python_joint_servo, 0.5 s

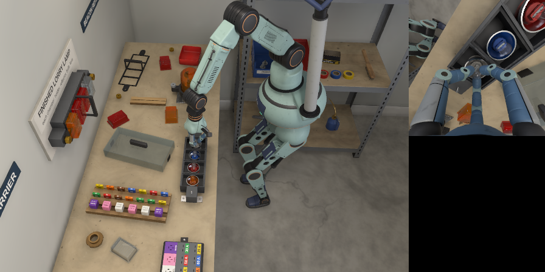R joints -29 34 105 -6 34 31, 408 243 59, 0 2 -100, 100 5 0, 12, tips 0 -13 145, 12 7 145, -13 7 145. Torso joints 271. Base. Camera 506 1306 1323, -8 -65 -76, -99 12 0
arm.servo_j([-0.506, 0.588, 1.838, -0.101, 0.587, 0.535])
arm.gripper.move(0.012)
arm.move_thumb(0.000, -0.013, 0.145)
arm.move_index(0.012, 0.007, 0.145)
arm.move_middle(-0.013, 0.007, 0.145)
torso.move(0.271)
base.move(0.000, 0.000, 0.000)

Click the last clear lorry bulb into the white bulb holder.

arm.servo_j([-0.504, 0.620, 1.829, -0.104, 0.568, 0.537])
arm.gripper.move(0.000)
arm.move_thumb(0.000, 0.006, 0.134)
arm.move_index(-0.013, -0.008, 0.127)
arm.move_middle(0.012, -0.007, 0.129)
